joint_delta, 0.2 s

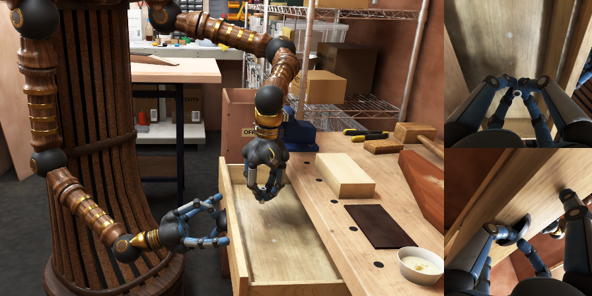R joints -13 -9 9 82 132 -56 -130, 627 -46 770, 66 66 35, -25 -25 94, 0, tips 0 -6 166, 117 0 177, 0 10 157, -116 0 177. L joints 32 77 -101 96 -104 81 -24, 673 84 812, -1 0 -100, 0 -100 0, 11, tips 0 14 178, 15 0 178, 0 -17 178, -15 0 178. Torso joints 303. Camera 1217 -748 1334, -60 71 -36, 76 65 3

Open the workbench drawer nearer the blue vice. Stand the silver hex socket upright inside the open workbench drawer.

R501496503502496500503501t500517483i499500500m500487491r501500500 L498482480485479478497489t500477485i467500476m500534476r532500477
